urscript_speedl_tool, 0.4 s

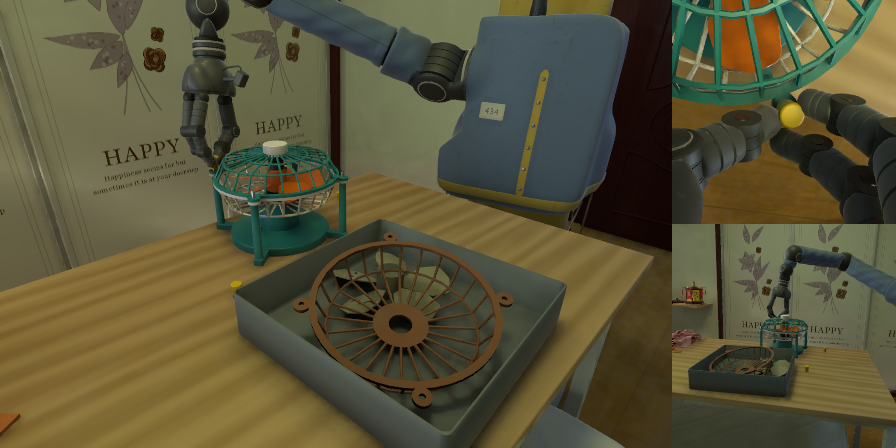R -244 226 807, -4 98 -20, -50 -19 -85, 0, tips 0 -13 176, 15 19 179, -15 1 174. Base. Camera 384, 0 43 90, 100 1 0

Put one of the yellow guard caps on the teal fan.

speedl(in_tool([0.000, 0.000, 0.000, 0.00, 0.00, 0.00]), a=5)
rq_move(233)
set_thumb([0.000, -0.025, 0.001])
set_index([0.000, 0.026, 0.001])
set_middle([0.000, 0.030, 0.003])
set_base([0.000, 0.000, 0.000])
